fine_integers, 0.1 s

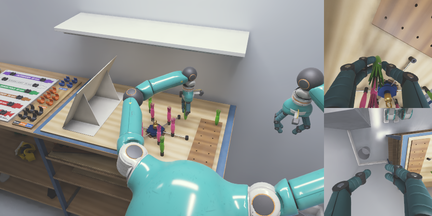R 359 -272 327, 16 1 -99, 0 100 1, 31, tips 0 -25 145, 12 24 147, -12 23 147. L 599 185 98, 1 2 -100, -88 -47 -2, 10, tips 0 14 145, 12 -13 146, -12 -13 146. Base. Camera -486 -124 975, 74 30 -60, 38 -92 0
35931,-27205,32745,-14,29820,89,3117,0,-2467,14543,1151,2375,14695,-1152,2345,14693,59898,18504,9839,-26751,16002,18,1001,0,1446,14472,1151,-1256,14638,-1152,-1274,14630,0,0,0

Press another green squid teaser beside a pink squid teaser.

35916,-27218,32781,-13,29817,94,3094,0,-2417,14563,1151,2365,14700,-1151,2335,14698,62264,21967,10739,-26561,16211,-77,0,0,-1754,12472,1152,1644,13038,-1152,1226,13230,-5,17,1
